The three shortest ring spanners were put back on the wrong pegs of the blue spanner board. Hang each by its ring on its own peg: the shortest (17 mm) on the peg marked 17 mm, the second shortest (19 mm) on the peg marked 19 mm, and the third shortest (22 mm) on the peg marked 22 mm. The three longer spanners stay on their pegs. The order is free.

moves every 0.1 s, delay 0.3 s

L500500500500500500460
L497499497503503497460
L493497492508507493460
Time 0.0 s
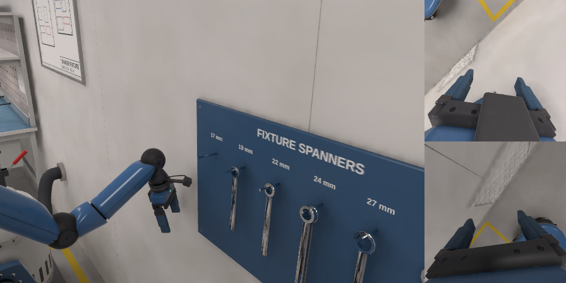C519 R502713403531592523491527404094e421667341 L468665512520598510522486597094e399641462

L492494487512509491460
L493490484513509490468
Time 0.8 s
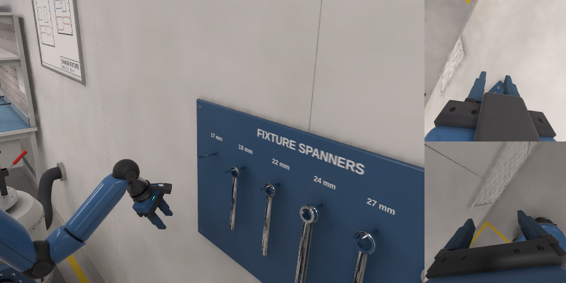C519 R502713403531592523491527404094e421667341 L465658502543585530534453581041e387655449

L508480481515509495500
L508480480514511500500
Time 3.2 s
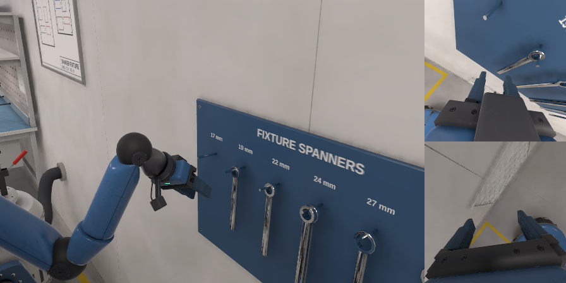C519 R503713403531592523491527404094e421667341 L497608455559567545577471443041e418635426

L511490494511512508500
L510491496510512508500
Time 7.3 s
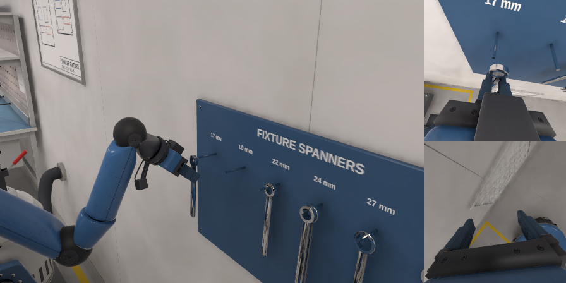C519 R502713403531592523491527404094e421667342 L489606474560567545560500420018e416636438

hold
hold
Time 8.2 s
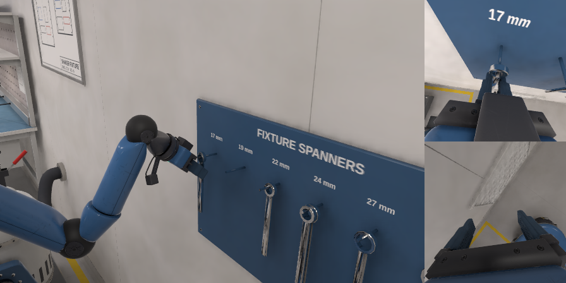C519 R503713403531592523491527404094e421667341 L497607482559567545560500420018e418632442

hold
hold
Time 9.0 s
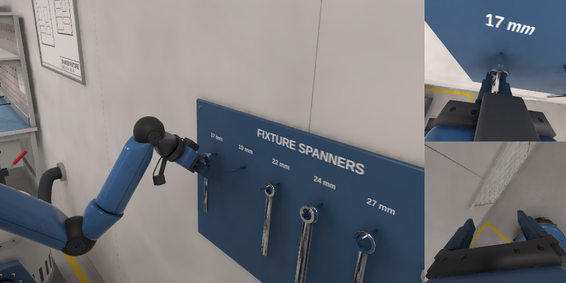C519 R503713403531592523491527404094e421667341 L499608483559567545560500420018e418632443

hold
hold
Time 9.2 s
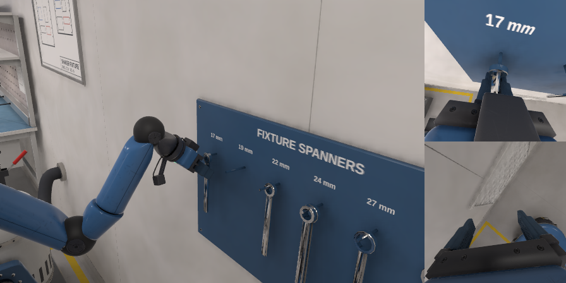C519 R503713403531592523491527404094e421667341 L499608483559567545560500420027e418632443

hold
L490496492
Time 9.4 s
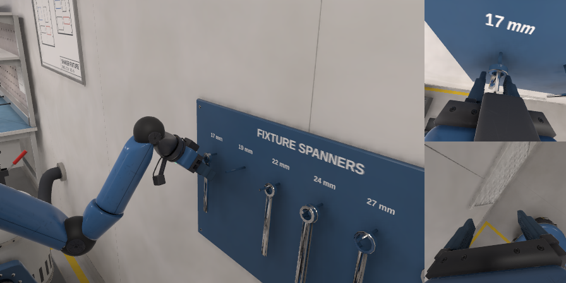C519 R503713403531592523491527404094e421667341 L499608483559567545560500420041e418632443

L481493483499500501500
L484492470
L494493459499500502500
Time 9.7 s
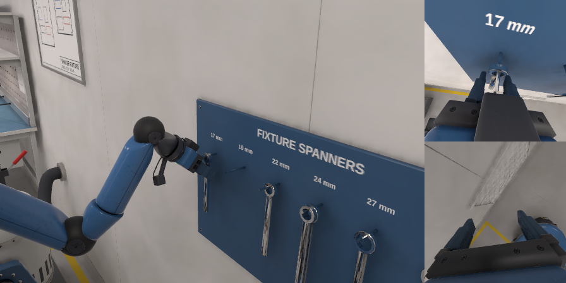C519 R503713403531592523491527404094e421667341 L498608483559567545560500420041e418632443

L510496454499500503500
L524497454498500502500
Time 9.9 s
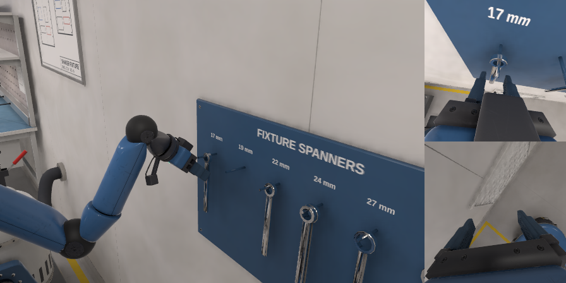C519 R503713403531592523491527404094e421667342 L494606478559568544560500420041e417633441

L531498455498500502500
L533498457499500502500
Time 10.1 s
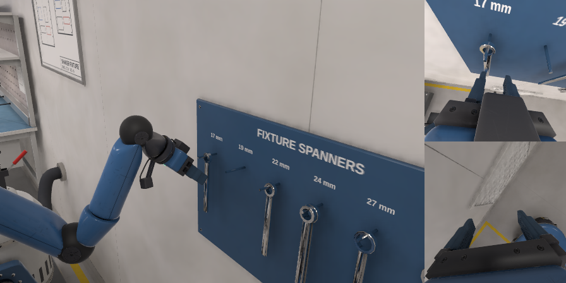C519 R502713403531592523491527404094e421667341 L495605466558569544560500420041e420632434

L534498457499500502500
R499499500 L533498458498500502500
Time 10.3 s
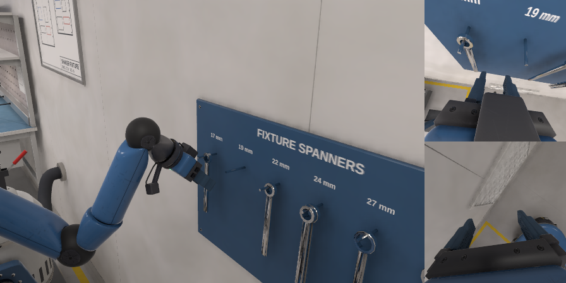C519 R502713403531592523491527404094e421667341 L500604458557570543560500420041e422631431

L530498460
L528498463499501501500
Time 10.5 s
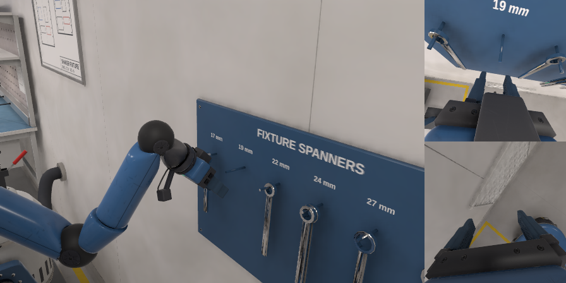C519 R503713403531592523491527404094e421667341 L510604447555572542560501420041e427624422

L524498469499501501500
L518499477
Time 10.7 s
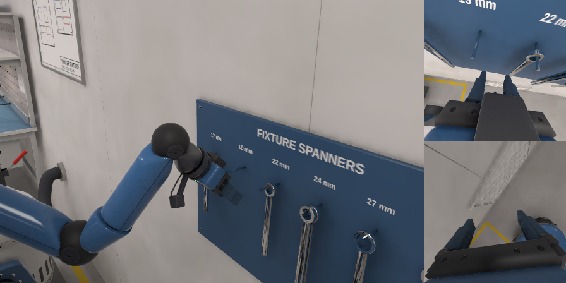C519 R502713403531592523491527404094e421667341 L515604440554573542561500421041e428621419

L510499488499500500500
L503499497
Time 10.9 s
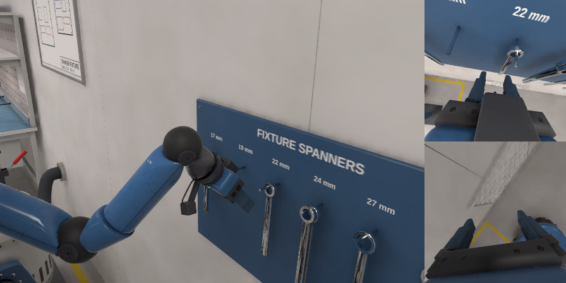C519 R502713403531592523491527404094e421667341 L521603432553574541560501420041e431616415

hold
hold
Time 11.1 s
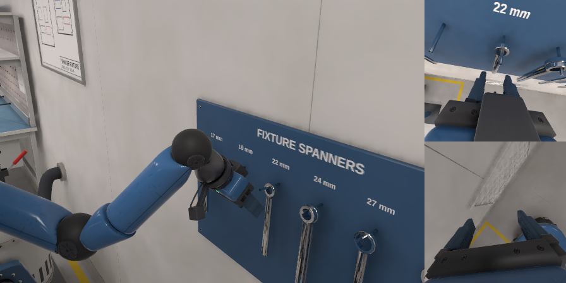C519 R503713403531592523491527404094e421667341 L524603427553574541560501420041e432612412

hold
hold
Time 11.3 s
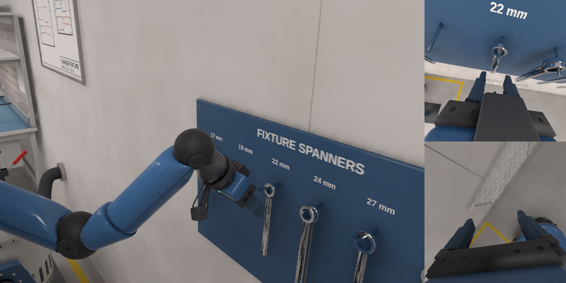C519 R502713403531592523491527404094e421667341 L525603427553575541561500420041e432610411

L508504506
L517508513
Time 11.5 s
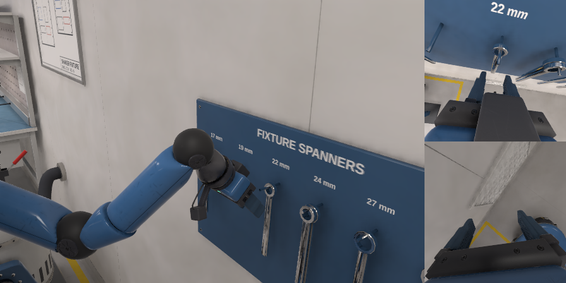C519 R502713403531592523491527404094e421667341 L525603427553574540560500420041e432611411

L519508516
L517508515
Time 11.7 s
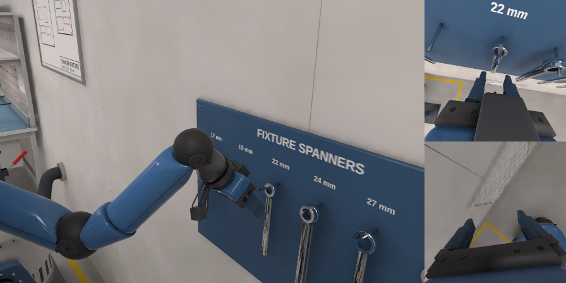C519 R502713403531592523491527404094e421667341 L525603428553574540560500420041e432611411

L514506511
L511504508
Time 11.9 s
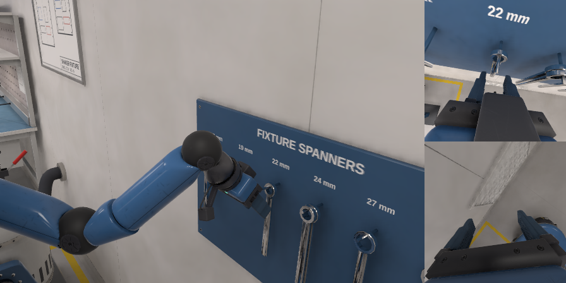C519 R502713403531592523491527404094e421667341 L529605431553575540560500420041e433609413

L506502504
hold
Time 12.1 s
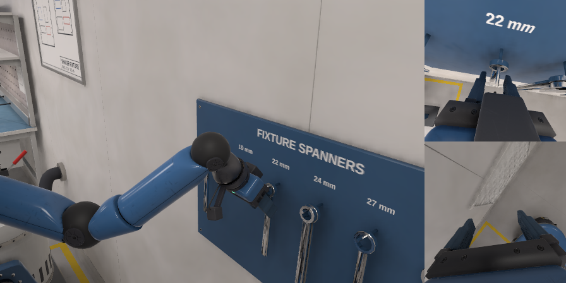C519 R503713403531592523491527404094e421667341 L533607434553575540561500420041e434607415

hold
hold
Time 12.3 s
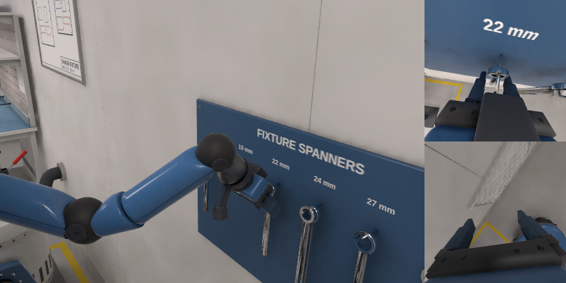C519 R502713403531592523491527404094e421667341 L535608436553575540561500420041e435605416

L499500500500500500460
hold
L500499500
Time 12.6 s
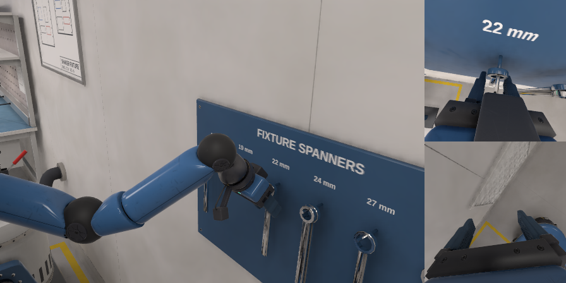C519 R502713403531592523491527404094e421667341 L535608436553574540560500420041e435605416

hold
hold
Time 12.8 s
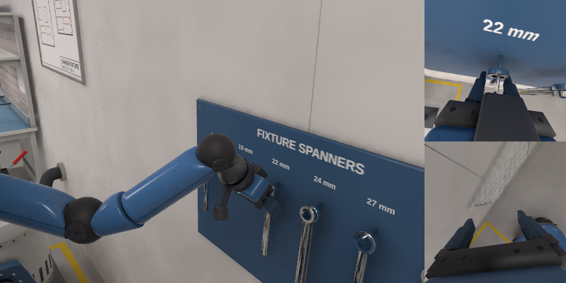C519 R502713403531592523491527404094e421667341 L535608436553574540560500420041e435605416

hold
hold
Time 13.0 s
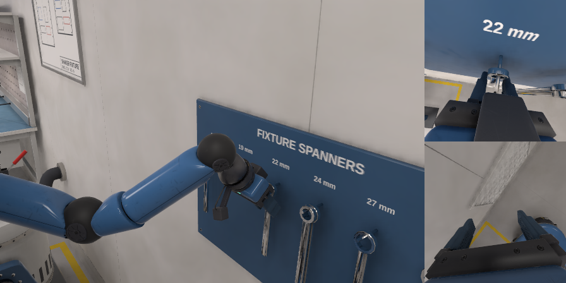C519 R502713403531592523491527404094e421667341 L535608436553574540560500420021e435605416

hold
hold
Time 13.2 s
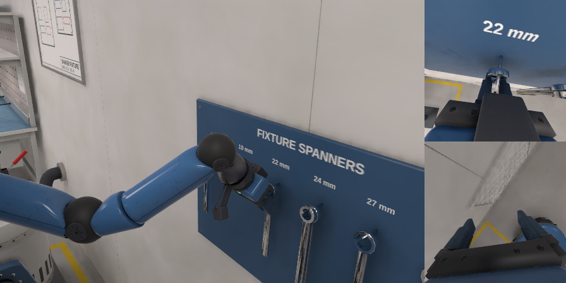C519 R502713403531592523491527404094e421667341 L535608436553574540560500420018e435605416

L498497498
L495494495
L490494492
L486497489
L482498487
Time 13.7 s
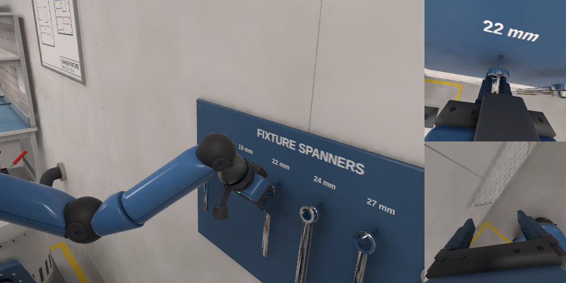C519 R502713403531592523491527404094e421667341 L535608435553575540560500420018e435605416

L479497488
L475497497
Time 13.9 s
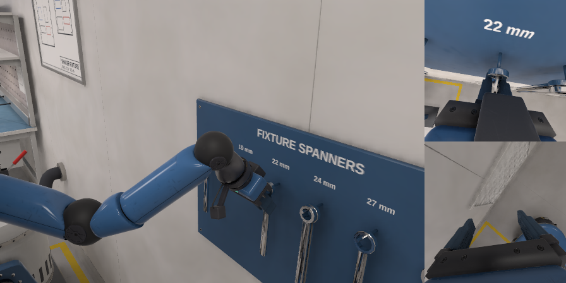C519 R503713403531592523491527404094e421667341 L533607434553575540560500420018e435606415

L470499509
L469500524
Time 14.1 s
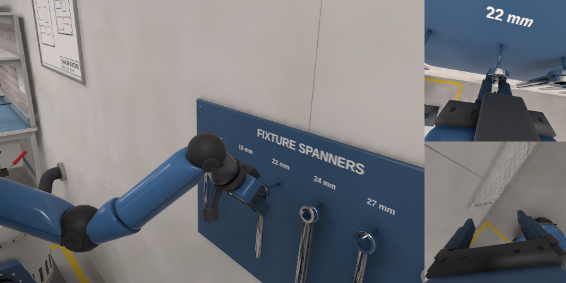C519 R502713403531592523491527404094e421667341 L528606430553574540560500420018e432611413

L470500535
L473499537
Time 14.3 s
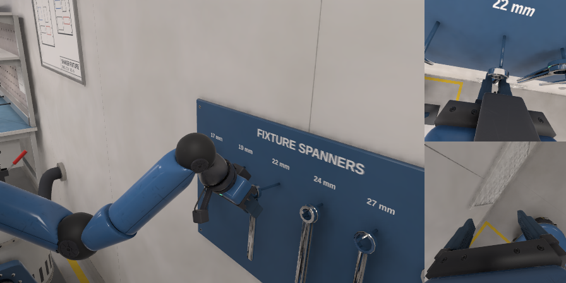C519 R502713403531592523491527404094e421667341 L522606430553574540560500420018e430616414

L478500534
L486499528
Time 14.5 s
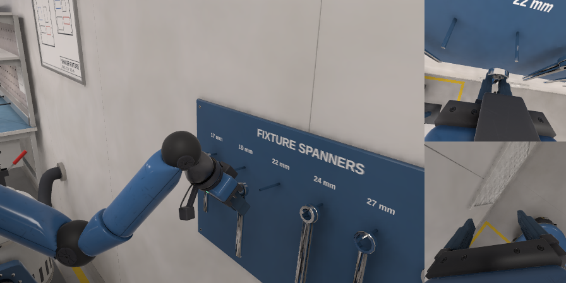C519 R502713403531592523491527404094e421667341 L517606434554574540560500420018e429619415

L493499522
L498499512
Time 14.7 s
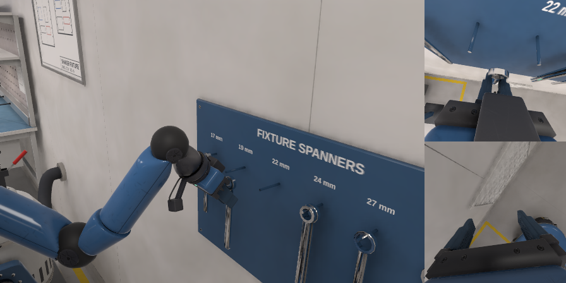C519 R502713403531592523491527404094e421667341 L511606442553574540560500420018e427622420

L499499504
hold
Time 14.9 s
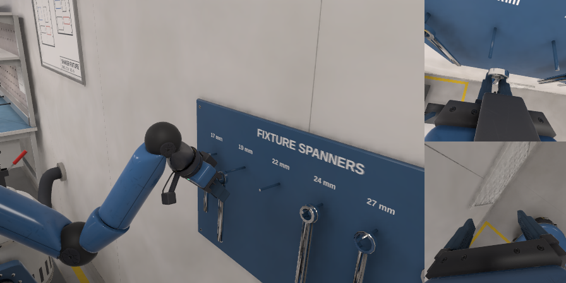C519 R502713403531592523491527404094e421667341 L508606449553575540560500420018e426624424

hold
hold
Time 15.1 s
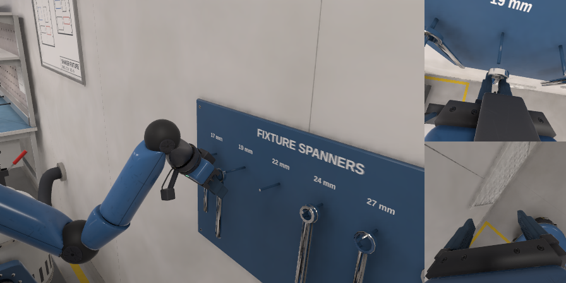C519 R502713403531592523491527404094e421667341 L507606452553575540560500420018e426624426

L500500500
L503500502
L508499506
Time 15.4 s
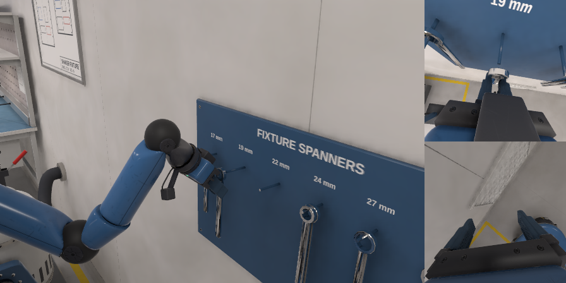C519 R502713403531592523491527404094e421667341 L507606452553575540560500420018e426624426

L513499510
L515500512
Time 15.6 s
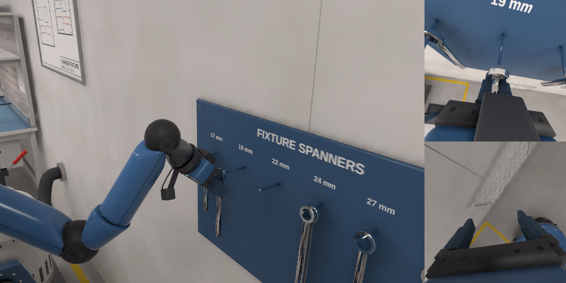C519 R502713403531592523491527404094e421667341 L508606452553575540560500420018e426624426

L515500511
L512500509
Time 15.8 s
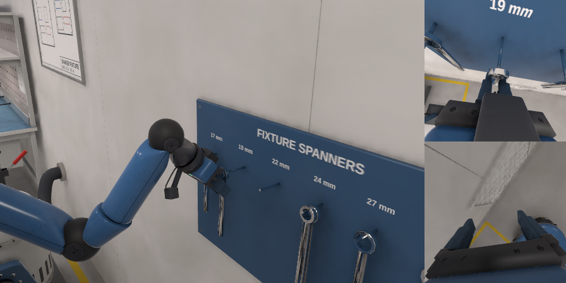C519 R502713403531592523491527404094e421667341 L511606454553575540561500420018e427622427

L508501506
L504504503
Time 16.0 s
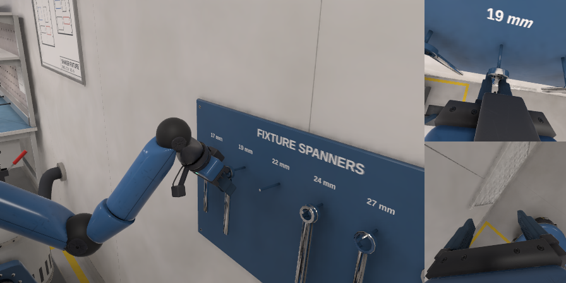C519 R502713403531592523491527404094e421667341 L513606456553575540560500420018e428621428

L502504501
hold
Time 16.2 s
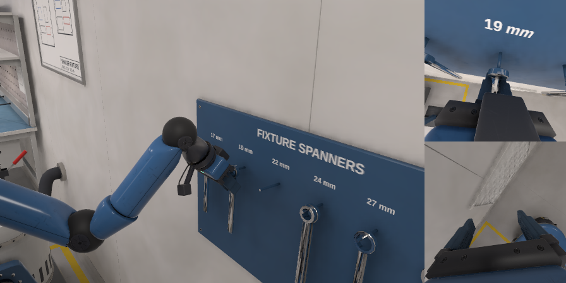C519 R503713403531592523491527404094e421667341 L516607459553575540560500420018e429619430

hold
L499500500500500500523
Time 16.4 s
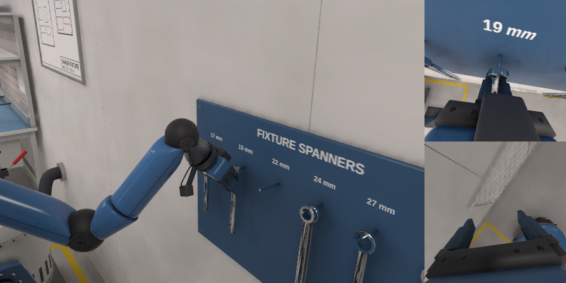C519 R502713403531592523491527404094e421667341 L517608459553575540560500420018e429620430

hold
hold
hold
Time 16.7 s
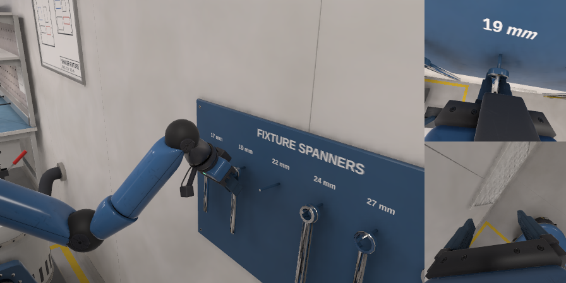C519 R502713403531592523491527404094e421667341 L517608459553574540560500420018e428620430

L500500500
hold
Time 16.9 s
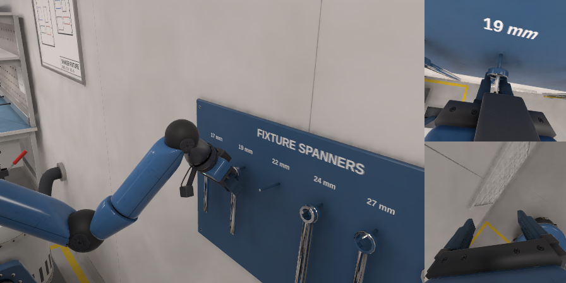C519 R502713403531592523491527404094e421667341 L517608459553574540560500420029e428620430

hold
hold
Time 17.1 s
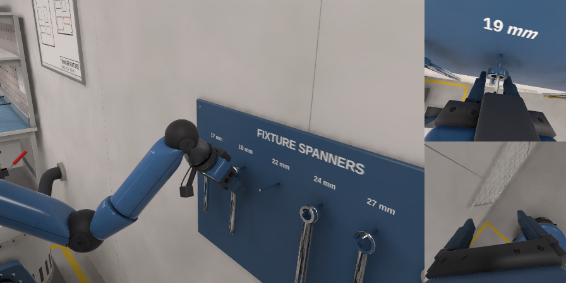C519 R502713403531592523491527404094e421667341 L517608459553574540560500420041e428620430

L490496492
L481493483501500499500
L483493470501500498500
L492494460501500498500
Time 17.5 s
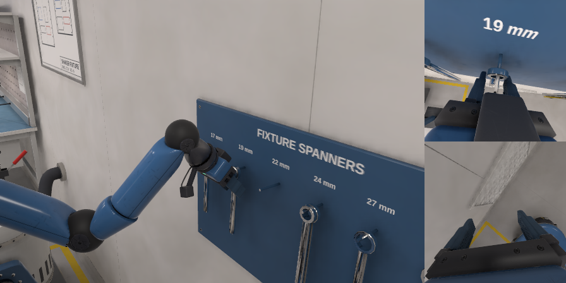C519 R502713403531592523491527404094e421667341 L517608459553574540560500420041e428620430

L508496454502500498500
L523498453502500499500
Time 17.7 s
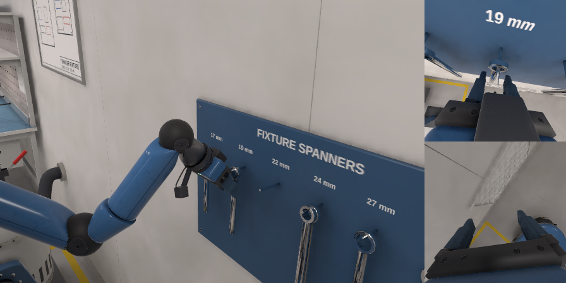C519 R503713403531592523491527404094e421667341 L512606454554573541560500420041e427623425

L531499454502500498500
L532499456
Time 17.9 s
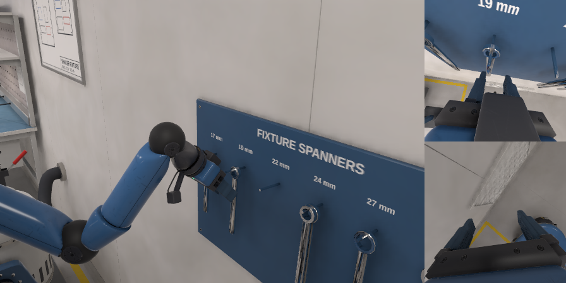C519 R502713403531592523491527404094e421667341 L511605445556572541560499420041e427623419

L532499456501500498500
L532498457502501497500
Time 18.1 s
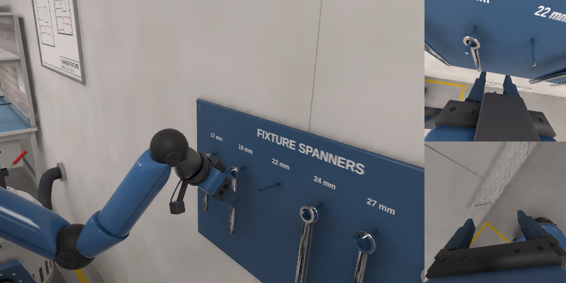C519 R502713403531592523491527404094e421667341 L517605434556571543560500420041e429619413

L530499459502501497500
L527499462501500497500
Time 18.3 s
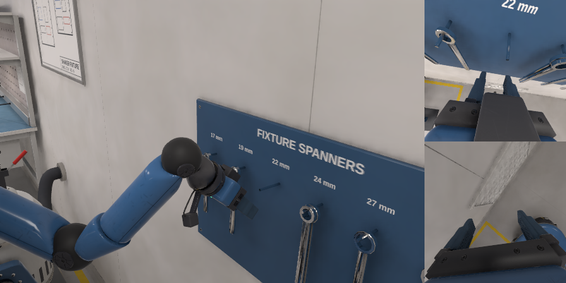C519 R503713403531592523491527404094e421667341 L523605427557570543561500420041e430616410

L523499468
L519499476500501498500
